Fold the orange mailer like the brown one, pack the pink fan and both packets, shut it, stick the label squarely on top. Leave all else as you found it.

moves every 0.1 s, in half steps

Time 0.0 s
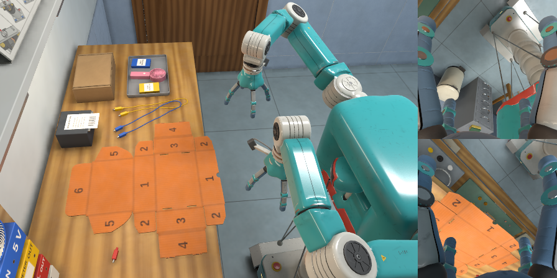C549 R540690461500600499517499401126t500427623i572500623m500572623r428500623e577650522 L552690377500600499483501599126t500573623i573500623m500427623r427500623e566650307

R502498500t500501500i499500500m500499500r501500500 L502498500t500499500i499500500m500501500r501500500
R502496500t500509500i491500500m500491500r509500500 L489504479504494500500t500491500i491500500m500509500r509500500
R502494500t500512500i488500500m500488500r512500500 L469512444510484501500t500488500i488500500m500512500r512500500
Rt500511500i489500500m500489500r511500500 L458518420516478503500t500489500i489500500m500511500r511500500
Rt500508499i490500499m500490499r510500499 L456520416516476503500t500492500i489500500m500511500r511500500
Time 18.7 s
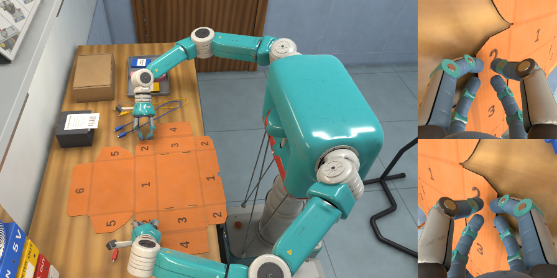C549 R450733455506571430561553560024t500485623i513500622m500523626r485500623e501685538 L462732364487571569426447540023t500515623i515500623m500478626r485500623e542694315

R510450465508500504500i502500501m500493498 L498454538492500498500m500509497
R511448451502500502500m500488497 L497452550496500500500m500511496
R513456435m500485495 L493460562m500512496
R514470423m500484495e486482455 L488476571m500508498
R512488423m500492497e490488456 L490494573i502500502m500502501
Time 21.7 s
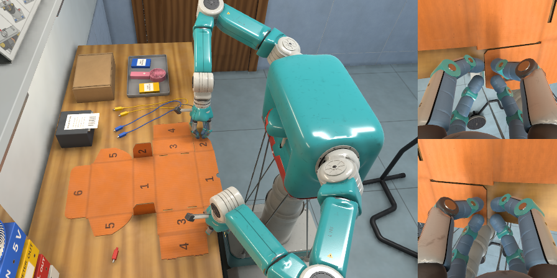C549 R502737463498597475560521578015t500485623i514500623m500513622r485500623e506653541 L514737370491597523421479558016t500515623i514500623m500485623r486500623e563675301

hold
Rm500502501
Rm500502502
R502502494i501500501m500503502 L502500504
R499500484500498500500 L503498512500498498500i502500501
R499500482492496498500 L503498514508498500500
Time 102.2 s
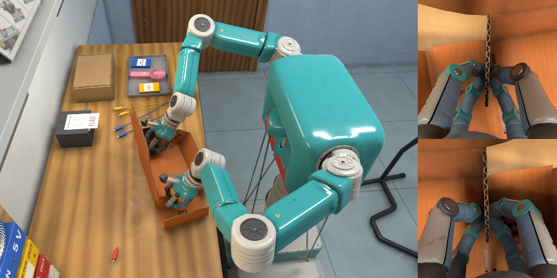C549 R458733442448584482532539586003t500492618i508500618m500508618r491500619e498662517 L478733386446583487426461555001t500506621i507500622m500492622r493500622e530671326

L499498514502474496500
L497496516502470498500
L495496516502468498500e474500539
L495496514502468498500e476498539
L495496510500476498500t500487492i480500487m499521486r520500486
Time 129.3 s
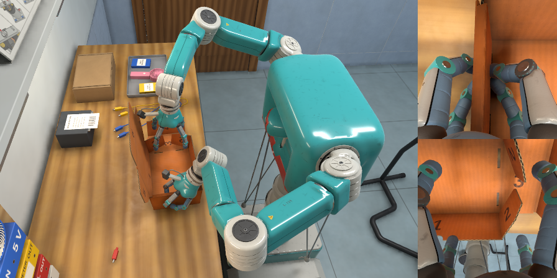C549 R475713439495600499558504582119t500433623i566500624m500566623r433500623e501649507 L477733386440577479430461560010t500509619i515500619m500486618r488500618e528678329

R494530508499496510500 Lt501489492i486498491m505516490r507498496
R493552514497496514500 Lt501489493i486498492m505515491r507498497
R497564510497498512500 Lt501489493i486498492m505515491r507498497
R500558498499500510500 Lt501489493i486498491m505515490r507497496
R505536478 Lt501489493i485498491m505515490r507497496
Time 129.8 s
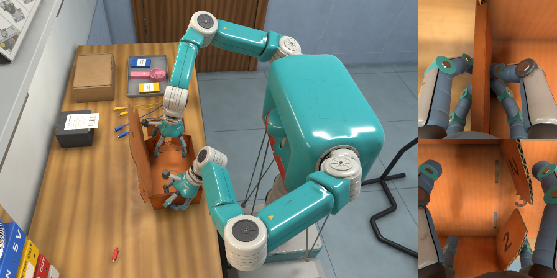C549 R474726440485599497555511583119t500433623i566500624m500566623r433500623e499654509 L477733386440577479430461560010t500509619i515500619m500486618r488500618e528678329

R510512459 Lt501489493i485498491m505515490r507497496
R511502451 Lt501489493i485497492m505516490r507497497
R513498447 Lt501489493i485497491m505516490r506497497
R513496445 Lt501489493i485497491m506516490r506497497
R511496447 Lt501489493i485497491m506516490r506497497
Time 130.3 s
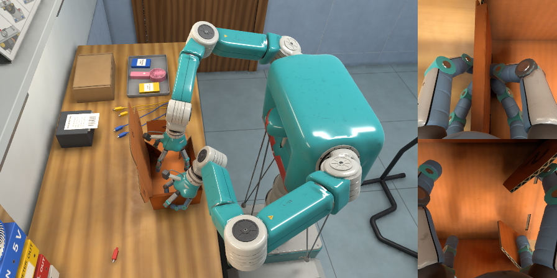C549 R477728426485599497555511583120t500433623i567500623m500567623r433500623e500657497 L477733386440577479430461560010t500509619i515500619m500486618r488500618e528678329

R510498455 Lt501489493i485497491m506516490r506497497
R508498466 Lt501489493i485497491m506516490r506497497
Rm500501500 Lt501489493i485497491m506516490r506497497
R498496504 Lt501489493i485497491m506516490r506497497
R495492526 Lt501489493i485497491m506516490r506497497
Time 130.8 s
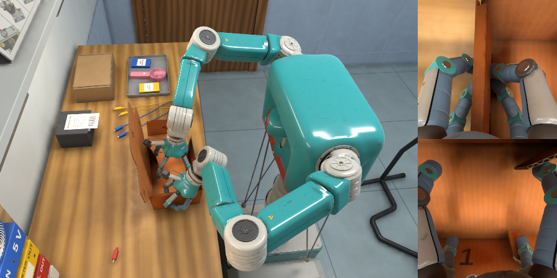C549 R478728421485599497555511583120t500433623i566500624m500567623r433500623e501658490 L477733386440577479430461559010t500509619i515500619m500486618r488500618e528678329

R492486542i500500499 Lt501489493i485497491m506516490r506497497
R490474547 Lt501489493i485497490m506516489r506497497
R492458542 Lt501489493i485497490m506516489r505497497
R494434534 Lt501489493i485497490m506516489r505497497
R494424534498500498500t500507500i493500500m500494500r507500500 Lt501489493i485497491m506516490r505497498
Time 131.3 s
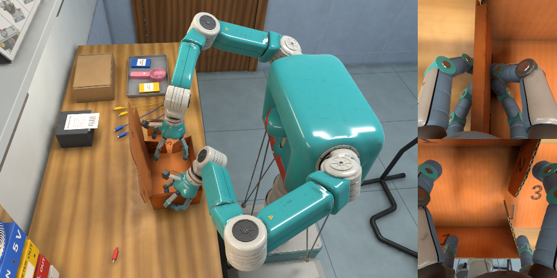C549 R475716433484599496555512583120t500433623i566500623m500567623r433500623e501652502 L477733386440577479430461559010t500509619i515500619m500486618r488500618e528678329

R491438549494498498500t500512500i487500501m500488500r512500500e509464560 Lt502489493i485497491m506517489r505497498
R489462555492498498500i487500501m500489500r512500500e505480564 Lt502489493i485497491m506517489r505497498
R494482532494500498500t500507500i487500500m500489500r512500500 Lt502489493i485497491m506517489r505497498
Rt500504500i489500500m500489500r512500500 Lt502490494i484497491m506516490r505497498
Rt500504500i489500500m500489500r512500500 Lt502490493i484497491m506516490r505497498
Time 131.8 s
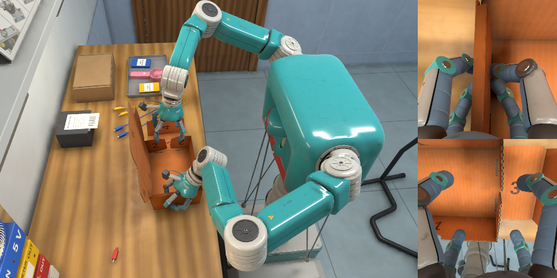C549 R474709441486599492555515582090t500446624i548500623m500550623r452500623e502647513 L477733386440577479430461559010t500509619i515500619m500486618r488500618e528678329

Rt500506500i488500500m500489500r512500500 Lt502489493i484497491m506517489r505497498
Rt500508500i488500500m500489500r512500500 Lt502489493i484497490m506518488r505497498
Rt500509500i490500500m500488500r511500500 Lt502490493i484497490m506517489r504496498
Rt500509500i495500500m500493500r505500500 Lt502490493i484497490m507517489r504496498
Rt500511500i496500500m500495500r504500500 Lt502490493i484497490m507517489r504496498
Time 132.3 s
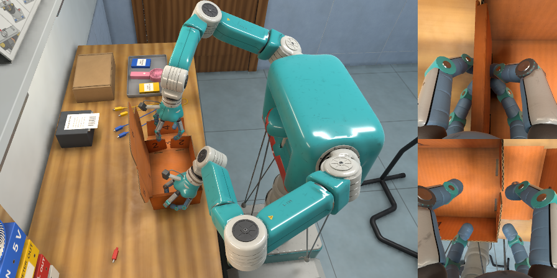C549 R474710441486599492555515582064t500458624i534500623m500536624r465500623e502647513 L477733386440577479430461559010t500509619i515500619m500486618r488500618e528678329

Rt500503499i497500499m500497499r503500499 Lt502490493i484497490m507518488r504496498
Rt500507499i487500497m500486497r514500497 Lt502490493i484497490m507518488r504496498
R500498504t500503500i499500500m500498500r501500500 Lt502490493i484497490m507518488r504496498
R496496530496498498500t500510498i490500497m500489497r510500497 Lt502490493i484497490m507518488r504496498
R487496563490498497500t500502500i505500501m500504501r494500501 Lt502490494i484497490m507518488r504496498
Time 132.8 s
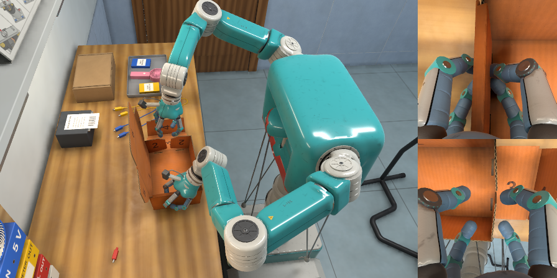C549 R473709443486599491554515583048t500467623i528500622m500529622r472500622e502647516 L477733386440577479430461559010t500509618i515500619m500486618r488500618e528678329

R484496579486498497500i505500501m500504501r495500501 Lt502490494i484497490m507518488r504496499
R484496579486498497500t500498501 Lt502490494i484497490m507518488r504496499
R484496577486498497500 Lt502490494i484497490m507518488r504496499
R484500577486498497500 Lt502490494i484497490m507518488r504496498
R484508577486498497500 Lt502490494i484496490m507518488r504496498
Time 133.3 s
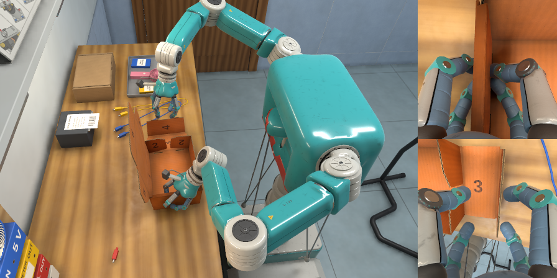C549 R469709466490596475553526580051t500467623i532500623m500532623r468500623e507652540 L477733386440577479429461559010t500509619i515500619m500486618r488500619e528678329

R484520571488498497500 Lt502490494i484496490m507518488r504496498
R487542553488498497500e516530547 Lt502490494i484496490m507518488r504496498
R492562532486498497500e510534534 Lt502490494i484496490m507518488r504496498
R493572516486498497500 Lt502490494i484496490m507518488r504496498
R494574504488498497500 Lt502490494i484496490m507518488r503496499
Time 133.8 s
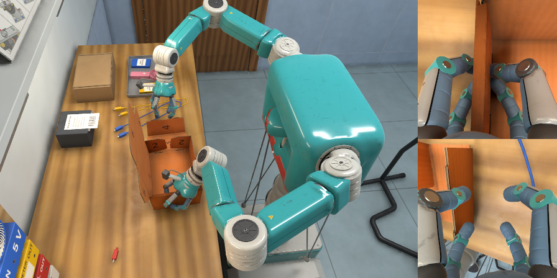C549 R466722476493593464553534578051t500467623i532500623m500532623r468500623e511661553 L477733386440577479429461559010t500509619i515500619m500486618r488500619e528678329

R499560488492498498500 Lt502490494i484496490m507518488r503496498
R503544478 Lt502490494i483496490m507518488r503496499
R505522478 Lt502490494i483496490m507518488r503496499
R503504484 Lt502490493i483496489m507519487r503496498
R503490484492500498500 Lt502490493i484496489m507519487r503496498
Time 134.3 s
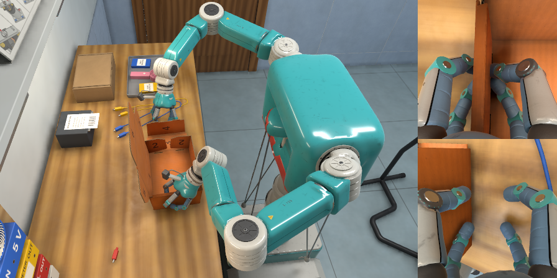C549 R466733472494592461553536577051t500467623i532500623m500532623r468500623e508667551 L477733386440577479429461559010t500509619i515500619m500486618r488500619e528678329

R503478484482498497500 Lt502490493i483496489m507519487r503496498
R503472482476496495500 Lt502490494i484496490m507518488r503496499
R505472476472496493500 Lt502490494i484496490m507518488r503496499
R507474472468496496500 Lt502490494i484496490m507519487r503496499
R504476470470496498500 Lt502490494i484496490m507519487r503496499
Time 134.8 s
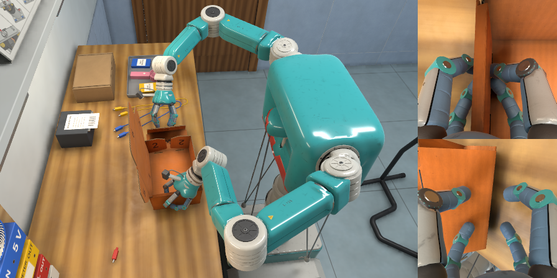C549 R468725464500578438552553567051t500467623i532500623m500532623r468500623e509671554 L477733386440577479429461559010t500509619i515500619m500486618r488500618e528678329

R503484480480498499500 Lt502490494i484496490m508518487r503496499
R502492492 Lt502490494i484496490m508518488r503496499
Lt502490494i484496490m508519487r503496499
Lt502490494i483496490m508519487r503496499
Rt500497500i504500500m500504500r496500500 Lt502490494i483496490m508519487r503496499
R500502502490498495500t500488500i512500500m500512500r486500500 Lt502490494i483496490m508518488r503496499
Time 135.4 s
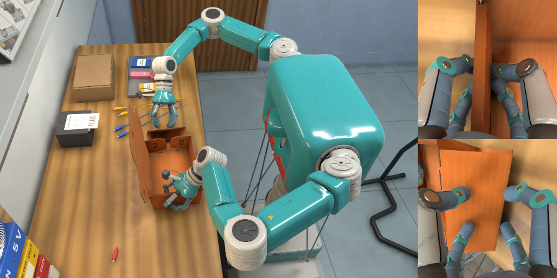C549 R468724462501575433552557564051t500467623i532500623m500532623r468500623e510674555 L477733386440577479429461559010t500510619i515500619m500486618r488500618e528678329

R498508502479496489500t500488500i513500500m500513500r483500500 Lt502490494i483496490m508518488r503496499
R498514502475496485500t500491500 Lt502490494i484496490m508519487r503496499
R500512500473496485500r491500500 Lt502490494i484496490m508518487r503496499
R502512500473498485500r495500500 Lt502490494i484496490m508518488r503496499
R502512500473500485500r498500500 Lt502490494i484496490m508518488r503496499
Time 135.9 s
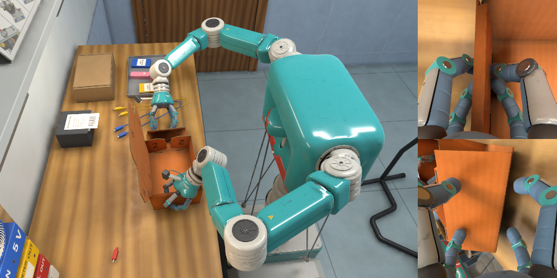C549 R468727462511557418557563552077t500455623i545500623m500545623r451500623e511687557 L477733386440577479429461559010t500510619i515500619m500486618r488500619e528678329

R502510498475498487500r502500500 Lt502490494i484496490m508518488r503496499
R502508498478498491500r504500500 Lt502490494i484496490m508518487r503496499
R502504494480500495500 Lt502490494i484496490m508518487r503495499
R502498492484500495500r503500500e504524496 Lt502490494i484496490m508518487r503495499
R505488490490500497500r503500500e500506498 Lt502490494i484496490m508518488r503495499
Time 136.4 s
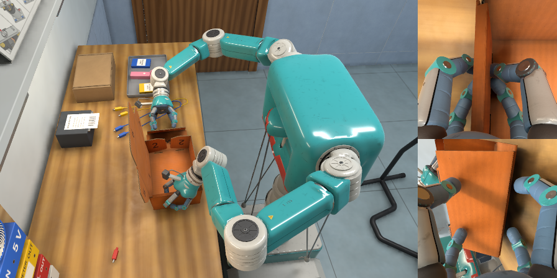C549 R468728461516537409562568539077t500455623i546500623m500545623r453500623e513697556 L477733386440577479429461559010t500510619i515500619m500486618r488500619e528678329

R509482489 Lt502490494i484496490m508519487r503495499
R507476486508500506500r501500500 Lt502490494i484496490m508518488r503495499
R507472480520500509500m500499500 Lt502490494i484496490m508518488r503495499
R509472476527502511500t500505500i492500500m500492500r508500500 Lt502490494i484496490m508518488r503495499
R509476476527502513500t500512498i482500497m500483497r517500497 Lt502490494i484496490m508519487r503495499
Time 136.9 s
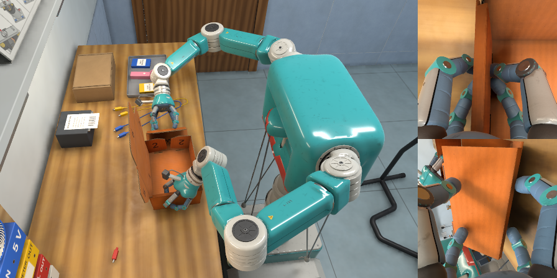C549 R470723456514548413559566546075t500455623i546500623m500544623r456500623e511688555 L477733386440577479429461559010t500510619i515500619m500486618r488500619e528678329

R507484486518500509500t500519496i473500494m500474494r526500494 Lt502490494i484496490m508519487r503495499
R504492496t500497500i502500500m500505500r495500500 Lt502490494i484496490m508519487r503495499
Ri512500502m500513502r487500502 Lt502490494i484496490m508519487r503495499
Ri519500503 Lt502490494i484496490m508518488r503495499
Ri513500501r492500501 Lt502490494i484496490m508517489r503495499
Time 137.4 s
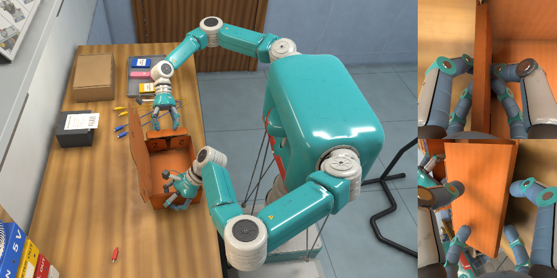C549 R471721455512556418557564551066t500459623i540500623m500539623r461500623e509683554 L477733386440577479429461559010t500510619i515500619m500486618r488500619e528678329

Ri508500500 Lt502490494i484496490m508518488r503495498
Lt502490494i484496490m508518487r503495498
Ri501500500 Lt502490494i484496490m508518488r503495499
Ri495500500 Lt502490494i484496490m508518488r503495499
R504494494504502506500t500503500i496500500r503500500 Lt502490494i484496490m508518488r503495499
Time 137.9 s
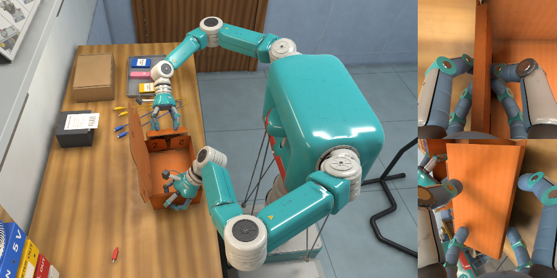C549 R471721454512556418557564551074t500457623i550500623m500544623r456500623e509683554 L477733386440577479429461559010t500510619i515500619m500486618r488500619e528678329

R507486484515502515500i500500499 Lt502490494i484496490m508518488r503495499
R511480475521504521500t500506500i492500500m500491499r509500499 Lt502490494i484496490m508518488r503495499
R511482473521504525500t500514497i478500497m500478495r521500495 Lt502490494i484496490m508519487r503495498
R509484474522504529500t500516496i473500495m500474493r524500493 Lt502490494i484496490m508519487r503495498
R507484472522506531500t500517494i471500492m500474491r525500491 Lt502490494i484496490m508519487r503495498
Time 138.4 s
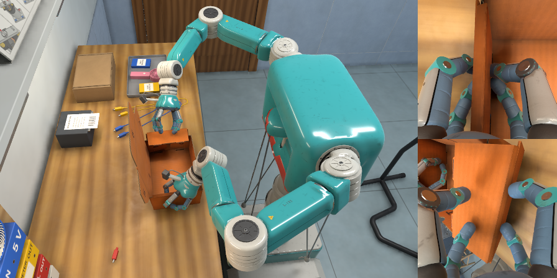C549 R472719450498569427548565560051t500467622i538500622m500532621r470500621e507669550 L477733386440577479430461559010t500510619i515500619m500486618r487500618e528678329

R505486472518508529500t500495503i504500502m500508504r491500504 Lt502490494i484496490m508519487r503495499
R501490478513506523500t500490504i510500504m500516506 Lt502490494i484496490m508519487r503495499
R499494484511506517500m500521507r482500506 Lt502490494i484496490m508517488r503495499
R499498486511506515500m500515503 Lt502490494i484496490m508516490r503495499
R499498484515508515500t500501500i499500500m500506501r499500500 Lt502490494i484496490m508516489r503495499
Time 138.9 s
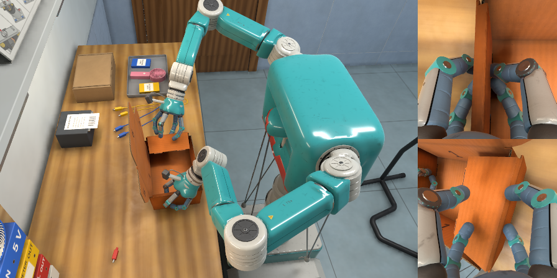C549 R472717444477576439537565567058t500466623i534500623m500538624r467500623e506656542 L477733386440577479429461559010t500510619i515500619m500486618r487500618e528678329

R495500482519512519500m500501500e492468454 Lt502490494i484496490m508518488r503495499
R491504482523514521500m500496500 L502506502500500504500t502490494i484496490m508518488r503495498
R487510487525516521500m500493499 Lt502490494i484496490m508518488r503495498
R485518489525518521500m500491499 Lt502490494i484496490m508517488r503495498
R489524491525520521500m500491499 Lt502490494i484496490m508518488r503495499
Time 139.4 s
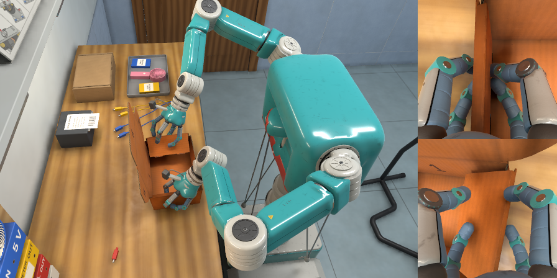C549 R468720441454580462534556576059t500467623i533500623m500539624r467500623e502651527 L477733386440577479429462559010t500510619i515500619m500486618r487500618e528678329

R496526492523520521500m500492499r501500500 Lt502490494i484495490m508518487r503495499
R500526494523520521500m500493499 Lt502490494i484495490m508518487r503495499
R502520496519518517500 Lt502490494i484495490m508518488r503495499
R502510498m500496499 Lt502490494i484495490m508518488r503495499
Lt502490494i484495490m508518488r503495499
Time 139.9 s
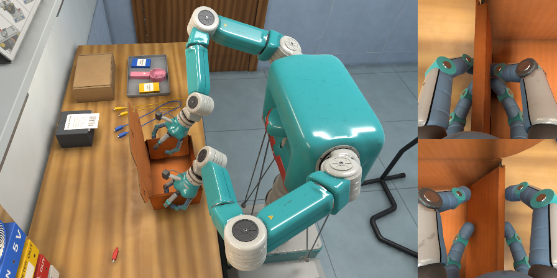C549 R467725440438576484538548579051t500467623i533500623m500532623r467500623e500652512 L477733386440577479429461559010t500510619i515500619m500486618r487500618e528678329

Lt502490494i484495490m508518488r503495499
Lt502490494i484495490m508518488r503495498
R500502498502500500500t500505500i496500500m500499500r505500500e502494492 Lt502490494i484495490m508518488r503495498
R498510498504502500500m500501500 Lt502490494i484495490m508518488r503495499
R498516500504504502500i501500500 Lt502490494i484495490m508518488r503495499
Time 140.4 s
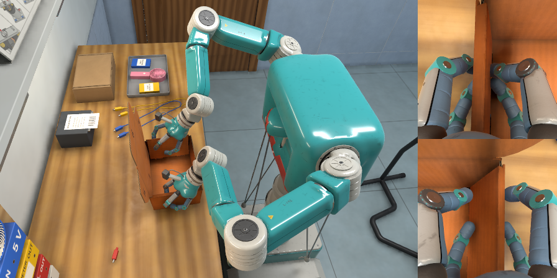C549 R467726440438577485538547580048t500470623i532500623m500531623r469500623e500651511 L477733386440577479429462559010t500510619i515500619m500486618r487500618e528678329

R498518504t500504500i501500500r505500500 Lt502490494i484495490m508518488r503495499
R498514506t500504500r505500500 Lt502490494i484495490m508518488r503495499
R498510506t500504500r505500500 Lt502490494i484495490m508518488r503495499
R498508508t500504500r505500500 Lt502490494i484495490m508518488r503495499
R498504506t500504500r499500500 Lt502490494i484495491m508518488r503495499
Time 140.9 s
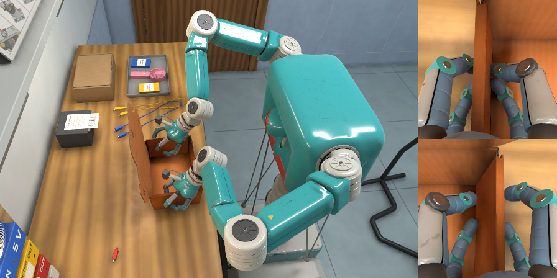C549 R467730441437577487539546580042t500476623i533500623m500532623r476500623e499654510 L477733386440577479429462559010t500510619i515500619m500486618r487500618e528678329

R500502506t500504500 Lt502490494i484495491m508518488r503495499
R500502506502500500500t500504500r498500500 Lt502490494i484495490m508518488r503495498
Rt500504500 Lt502490494i484495490m508518488r503495499
R500500504t500504500 Lt502490494i484495490m508518488r503495499
Rt500502499i495500499m500496499r504500499 Lt502490494i484495490m508518488r503495499
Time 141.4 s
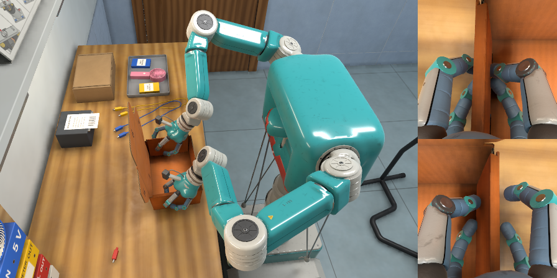C549 R466731442437577488540545580037t500481623i533500623m500532623r474500623e499654511 L477733386440577479429461559010t500510619i515500619m500486618r487500618e528678329

Rt500511494i481500494m500482494r518500492 Lt502490494i484495490m508518488r503495499
Rt500519488i470500486m500470487r529500484 Lt502490493i484495490m508518487r503495498
R498498504t500521486i470500484m500470484r530500482 Lt502490493i484495490m508518487r503495498
Rt500516490i478500488m500478488r518500490 Lt502490494i484495490m508518488r503495498
Rt500513493m500479488r514500494 Lt502490494i484495490m508518488r503495499
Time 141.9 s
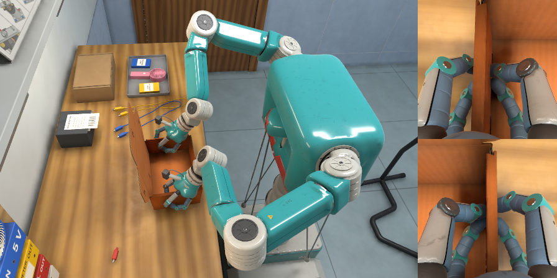C549 R466731442437577489540545580011t500493618i517500618m500517619r491500616e499654511 L477733387440577479429462559010t500510619i515500619m500486618r487500618e528678329

Rm500478488r513500494 Lt502490494i484495490m508518487r503495499
R500500502t500509495i483500491m501483490r509500496 L500506500504502504500t502492496i492495496m507512493r501494500
R498506504496496500500t500507496i486500493m501486492r505500498 L502502498510504505500t501494497i494495497m507509495r499494501
R498512506494494500500t500505497i488500494m501488494r502500500 L502500498514508507500t501495497i495495497m506508495r498494501
R498518506494492498500t500504498i490500495m501489495r500500501 L502504496516512507500t501496498i493495496m506507496r497494501
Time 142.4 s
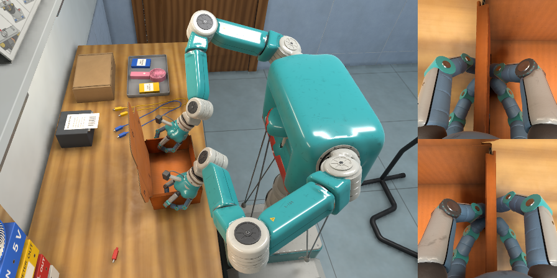C549 R466731442437576487540546579012t500492619i517500619m500518619r491500618e499655511 L477733387439577483431457558012t500509619i516500619m500484619r486500619e529678327

R498524508494490498500t500505497i492500497m500492497r506500497 L502508496518516507500t501497498i494493497m505507497r506500497e530502462
R498530508492488498500t500504497i493500497m500493497r505500497 L502514494516516505500i495500498m500506498r506500497e530506462
R498534508t500504498i494500498r504500498 L504518494514518503500t500497499i495500498
R498538508t500503498m500493497r503500498 L504522494i496500497r501500499
R498538508i494500498m500494498r502500499 L502524492m500507498
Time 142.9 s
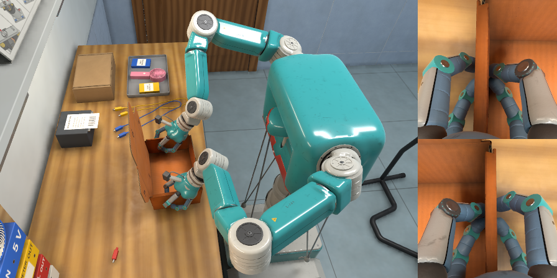C549 R467732442438577487541546579013t500492619i518500619m500518619r492500617e499655512 L477733387438577485431456557014t500509619i518500620m500482619r490500617e529678327

Ri495500498 L502524492i495500498
Rt500503499 Li495500498
R496536508 Lm500507497
L502524492512516507500
hold
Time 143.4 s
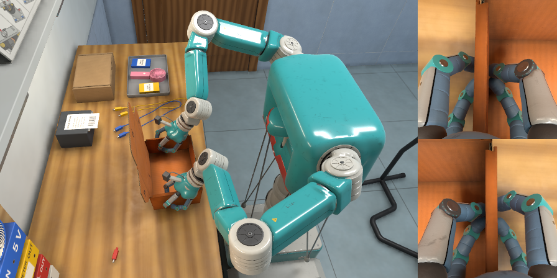C549 R467732442439578487541545579013t500492619i518500620m500519619r492500617e499655512 L477733387439578486431456557014t500509619i518500619m500481620r490500617e530678326

Rm500494498r501500499
R496534508
R496530508t500508495i487500494m500487494r508500495 L502520492510514505500t500493495i488500494m500514493r507500496
R496518506496494506500t500515489i476500485m500476485r519500486 L502512492504510506500t500485489i476500485m500526484r517500488
R496510506500496508500t500517487i473500482m500473482r521500484 L502504494500508506500t500484488i474500483m500528481r519500486
R496502504502496508500 L502500496500506506500
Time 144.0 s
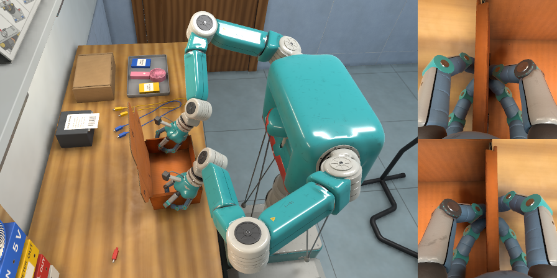C549 R467732442439579489542544579011t500493619i518500619m500518619r492500617e499655511 L477734387440578483430458557011t500507618i517500619m500483619r491500616e529678327

R496500504502498506500 L502498496500504506500r519500486
hold
R498500506
R498500506498498504500 L500500496500504504500
hold
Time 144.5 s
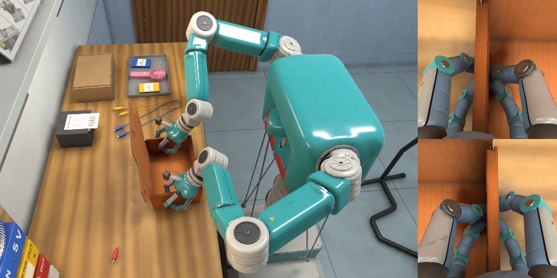C549 R467732442438578490541544580011t500493618i517500620m500518619r492500617e499655510 L477733387439577483430458557011t500507618i517500619m500483619r491500616e529678328

hold
R496508504 L502506496
R496514504 L502514496
R498520504e498508498 L502518496
R498524504 L502522496
